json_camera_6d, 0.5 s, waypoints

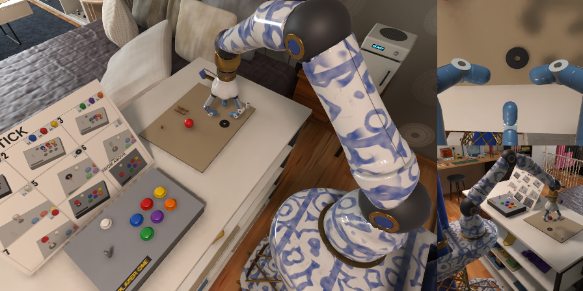R 18 -117 862, -4 62 78, 91 -31 28, 47, tips 0 -32 133, 27 15 132, -27 16 133. Base. Camera 1505, 3 -62 -79
{"arm": {"position": [0.018, -0.117, 0.862], "rotation": [-0.416, -0.723, 0.552, 0.909, -0.306, 0.284], "gripper": 0.047, "thumb": [0.000, -0.032, 0.133], "index": [0.027, 0.015, 0.132], "middle": [-0.027, 0.016, 0.133]}, "base": [0.000, 0.000, 0.000]}

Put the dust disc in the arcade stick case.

{"arm": {"position": [0.024, -0.109, 0.886], "rotation": [-0.410, -0.719, 0.561, 0.912, -0.309, 0.270], "gripper": 0.047, "thumb": [0.000, -0.031, 0.132], "index": [0.027, 0.016, 0.132], "middle": [-0.027, 0.015, 0.133]}, "base": [0.000, 0.000, 0.000]}
